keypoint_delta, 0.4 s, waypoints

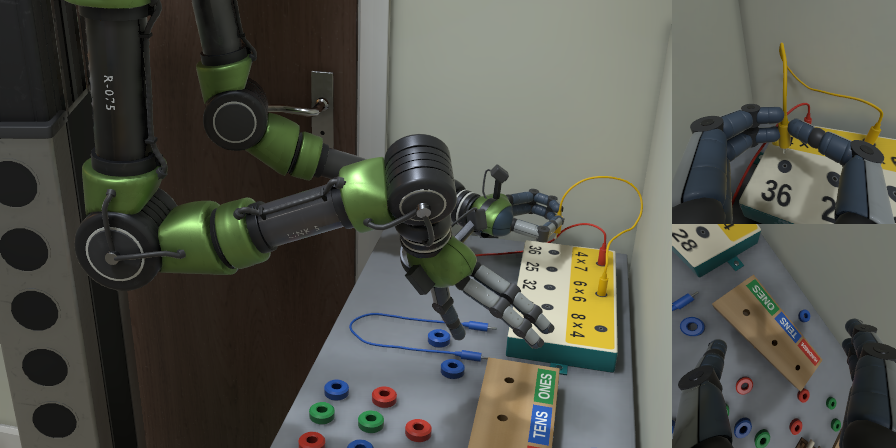R 189 571 877, 61 79 -9, 50 -47 -73, 126, tips 0 -75 146, 12 74 147, -12 74 147. L 371 613 1276, 100 4 -1, -1 8 -100, 5, tips 0 12 128, 12 -9 130, -12 -10 131. Base. Camera 713, 0 44 90, 100 0 0

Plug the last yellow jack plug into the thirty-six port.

R500500499500499502500501501i500500500m500500500 L500505500500501504500502495t500491495i500507496m500508496 B500500500
